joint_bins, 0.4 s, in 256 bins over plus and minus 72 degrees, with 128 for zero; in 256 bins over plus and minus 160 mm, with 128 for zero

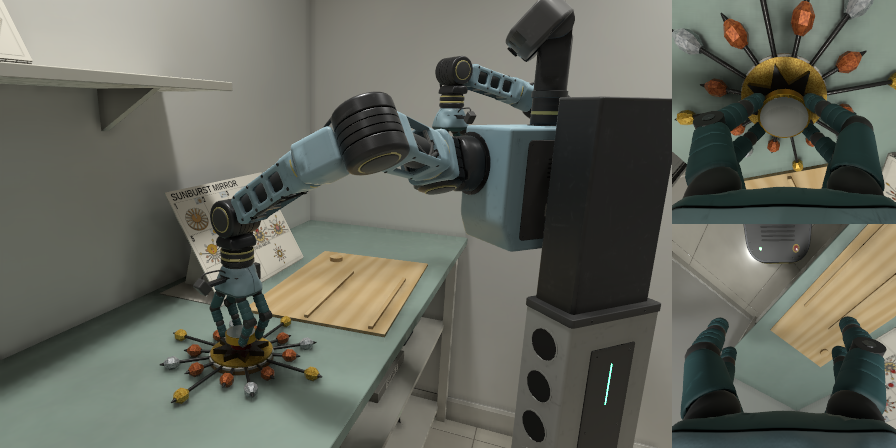R joints 114 10 -77 99 116 -102 5, 322 39 334, 0 0 -100, 0 100 0, 112, tips 19 -66 131, 19 66 131, -19 66 131, -19 -66 131. L joints 66 135 -100 109 -81 59 1, 126 605 56, 1 0 -100, 86 51 0, 38, tips 19 27 130, 19 -27 131, -19 -28 130, -19 29 130. Torso joints 654. Base. Camera -693 732 464, 91 -35 -24, -36 -93 1

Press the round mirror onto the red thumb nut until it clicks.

128 129 128 129 128 128 128 255 128 128 128 128 128 128 128 128 128 128 128 128 129 130 130 130 127 131 129 53 128 128 128 128 128 128 128 128 128 128 128 128 129 128 128 128
